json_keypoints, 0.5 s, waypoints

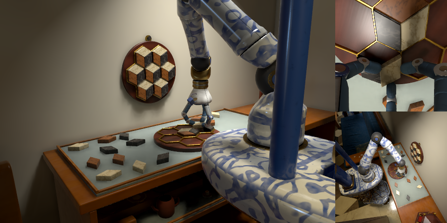R 442 -76 44, 3 0 -100, 100 -6 3, 37, tips 0 -27 133, 22 13 132, -23 14 133. Base. Camera -343 622 374, 79 -55 -25, -58 -82 -3
{"arm": {"points": [438.5, -75.8, 163.9, 413.1, -73.8, 43.2, 470.1, -77.3, 44.7], "thumb": [0.0, -27.0, 132.7], "index": [22.3, 13.0, 132.4], "middle": [-23.1, 13.8, 133.2]}, "base": [0.0, 0.0, 0.000]}

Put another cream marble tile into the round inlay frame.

{"arm": {"points": [437.8, -77.5, 160.7, 408.5, -75.2, 39.9, 473.4, -79.2, 41.6], "thumb": [0.0, -31.6, 132.7], "index": [27.4, 16.0, 132.5], "middle": [-28.2, 16.7, 133.2]}}
